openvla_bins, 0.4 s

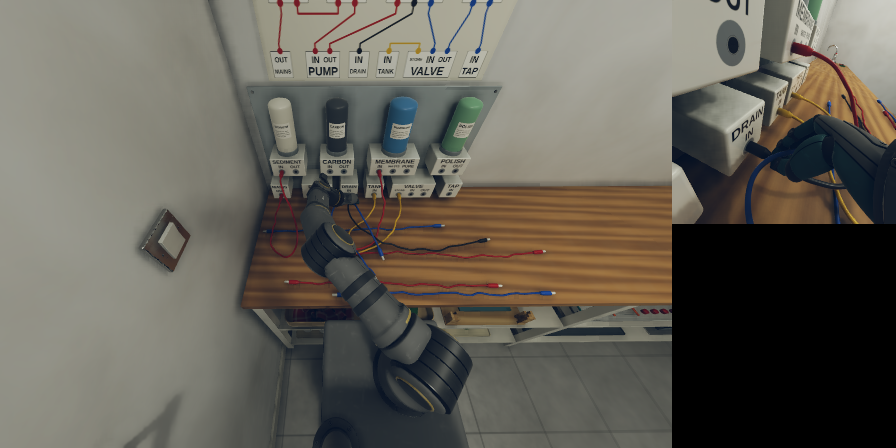R 52 -90 904, 1 12 99, 100 0 -1, 0, tips 13 34 103, 19 44 104, 5 46 104. Base. Head 0 52. Camera 1537, 0 -62 -79

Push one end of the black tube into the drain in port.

129 136 121 128 128 128 76 127 103 134 130 147 131 129 147 131 128 128 128 128 128
